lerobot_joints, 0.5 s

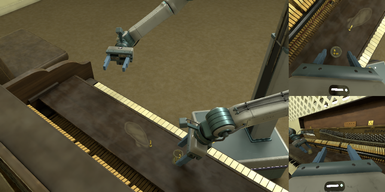R joints 45 -15 15 94 -63 -123, 713 158 961, 26 97 0, 97 -26 0, 68. L joints -7 39 84 52 -50 -25, 501 508 830, 48 -13 -87, -26 -96 0, 68. Torso joints 919. Camera 646 1032 1599, -4 -73 -68, -100 9 -3
{"right_j1.pos": 44.8, "right_j2.pos": -14.8, "right_j3.pos": 15.2, "right_j4.pos": 94.3, "right_j5.pos": -63.0, "right_j6.pos": -122.6, "right_grip.pos": 62, "left_j1.pos": -7.2, "left_j2.pos": 39.1, "left_j3.pos": 84.3, "left_j4.pos": 52.0, "left_j5.pos": -50.3, "left_j6.pos": -24.5, "left_grip.pos": 62, "t1.pos": 918.8}

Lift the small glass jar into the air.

{"right_j1.pos": 44.4, "right_j2.pos": -14.9, "right_j3.pos": 16.0, "right_j4.pos": 94.0, "right_j5.pos": -63.0, "right_j6.pos": -122.1, "right_grip.pos": 62, "left_j1.pos": -5.3, "left_j2.pos": 37.1, "left_j3.pos": 81.2, "left_j4.pos": 51.2, "left_j5.pos": -50.0, "left_j6.pos": -26.7, "left_grip.pos": 62, "t1.pos": 918.8}
